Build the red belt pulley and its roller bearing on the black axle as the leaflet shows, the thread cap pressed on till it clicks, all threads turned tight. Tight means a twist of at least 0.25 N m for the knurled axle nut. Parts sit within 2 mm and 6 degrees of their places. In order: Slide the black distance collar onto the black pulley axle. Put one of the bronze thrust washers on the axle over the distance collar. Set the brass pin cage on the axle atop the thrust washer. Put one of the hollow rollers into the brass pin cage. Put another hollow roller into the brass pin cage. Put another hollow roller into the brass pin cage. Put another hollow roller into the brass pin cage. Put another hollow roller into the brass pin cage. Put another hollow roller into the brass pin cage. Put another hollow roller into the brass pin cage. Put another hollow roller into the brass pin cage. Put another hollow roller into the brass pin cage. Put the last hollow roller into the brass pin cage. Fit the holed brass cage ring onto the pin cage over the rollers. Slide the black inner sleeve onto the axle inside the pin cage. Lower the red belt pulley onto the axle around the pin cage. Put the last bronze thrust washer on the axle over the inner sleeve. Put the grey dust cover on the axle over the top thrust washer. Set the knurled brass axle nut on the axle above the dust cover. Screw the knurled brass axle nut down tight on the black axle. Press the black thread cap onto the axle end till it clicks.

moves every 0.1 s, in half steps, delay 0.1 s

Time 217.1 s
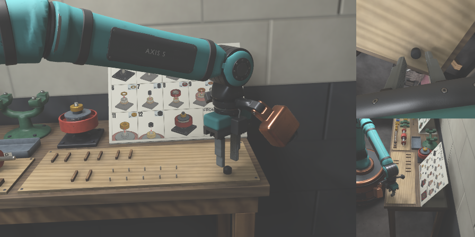C521 R529596421500600500579500561036

R498534501
R496522500
hold
hold
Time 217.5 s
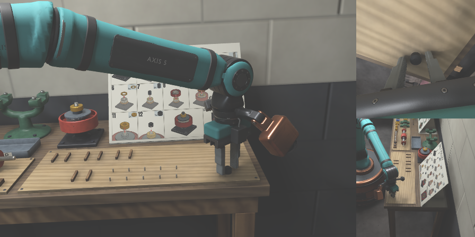C521 R529602421500600500579500562036

R498498501
hold
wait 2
R497496499500500500464
hold
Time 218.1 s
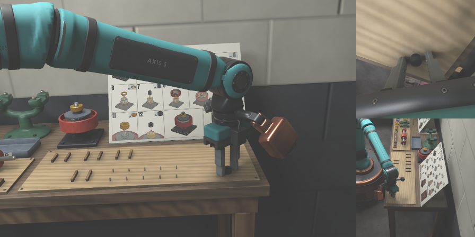C521 R529602422500600500579500562036

hold
hold
R497494499
R497472499
R498448501
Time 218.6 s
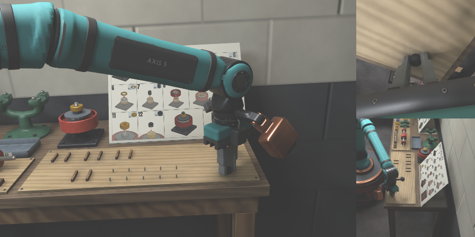C521 R529602421500600500579500562020

R495422503
R486414507
R459420521500498500500
R431436537
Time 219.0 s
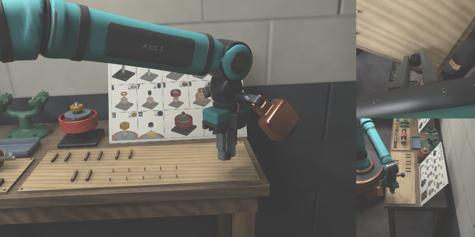C521 R528591422500600500579500562020

R403454553498496501500
R390464562
R381472566500496500500
R379476567
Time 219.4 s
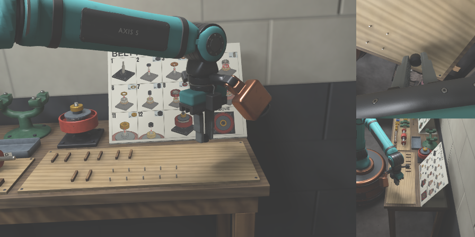C521 R514583430500600500578500563020

R379476567500496500500
R379476567501496502500
R381476566501496502500
R380476565501496502500
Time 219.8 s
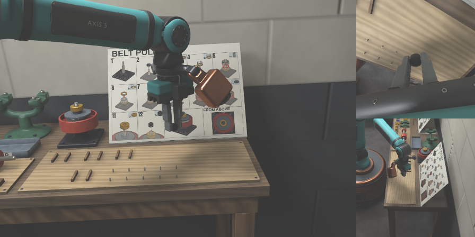C521 R495580442500600500576500565020

R378476565501496502500
R378476565501496502500
R379476567501496502500
R381476566500496500500
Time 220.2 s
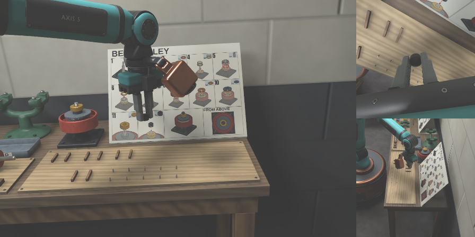C521 R476576453500600500575500566020

R381476566500496500500
R381476566501496502500
R380476565501496502500
R380476565501496502500
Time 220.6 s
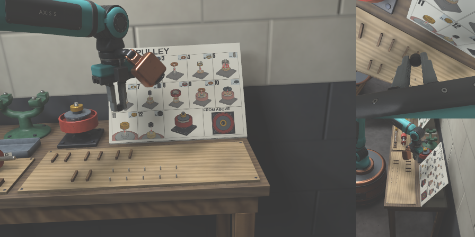C521 R457573464500600499573500568020

R381478566503496501500
R381480566503496501500
R383484565501496502500
R387492561501496502500
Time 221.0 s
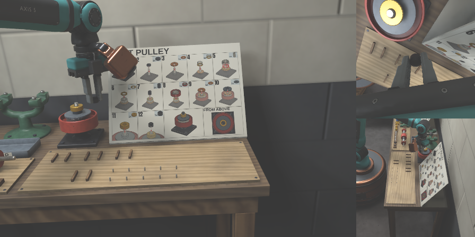C521 R437570475500600500572500569020

R409504550
R433514536
R462514519
R484508508
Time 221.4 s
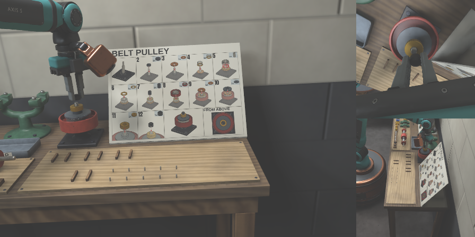C521 R422571484500600500571500571020

hold
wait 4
R502498495
hold
hold
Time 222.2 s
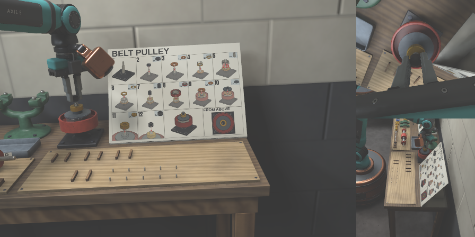C521 R422572484500600500571500571020

R503498496
hold
hold
hold
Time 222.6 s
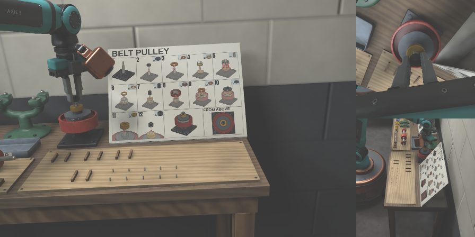C521 R422572484500600500571500571020

R499500498
R499502498
R501508497
R501512497
R501514497
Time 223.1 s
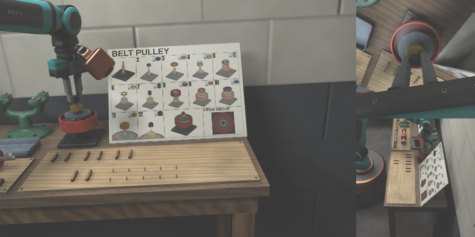C521 R422572484500600500571500571020

R501516497
R501520497
R501516497
R500516496
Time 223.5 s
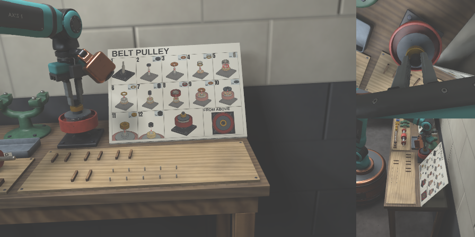C521 R422575484500600500571500571020

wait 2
R500510496
R500504496
R500498496
R502494495
R502492495
hold
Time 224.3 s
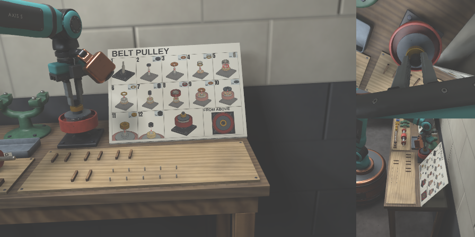C521 R422575484499600500571500571020

hold
R502492495499500498520
hold
R501494497
hold
